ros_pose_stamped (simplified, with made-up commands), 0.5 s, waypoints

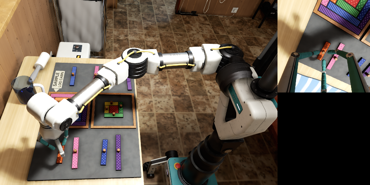R 733 33 64, -1 0 -100, -100 3 1, 34, tips 0 -24 200, 20 12 200, -21 12 200. Base. Camera 529 456 953, -13 -63 -77, -99 7 11
pose: {position: {x: 0.7333, y: 0.0334, z: 0.0639}, orientation: {x: 0.698, y: -0.717, z: -0.004, w: 0.002}}
gripper: {position: 0.0342}
thumb: {thumb_x: 0.0000, thumb_y: -0.0235, thumb_z: 0.1997}
index: {index_x: 0.0201, index_y: 0.0115, index_z: 0.2000}
middle: {middle_x: -0.0205, middle_y: 0.0121, middle_z: 0.2001}
base: {forward: 0.0000, left: 0.0000, turn_left: 0.000}

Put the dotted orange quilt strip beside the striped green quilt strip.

pose: {position: {x: 0.7378, y: 0.0350, z: 0.0555}, orientation: {x: 0.707, y: -0.708, z: 0.002, w: 0.000}}
index: {index_x: 0.0201, index_y: 0.0116, index_z: 0.1999}
middle: {middle_x: -0.0205, middle_y: 0.0123, middle_z: 0.2000}
base: {forward: 0.0000, left: -0.0003, turn_left: 0.000}
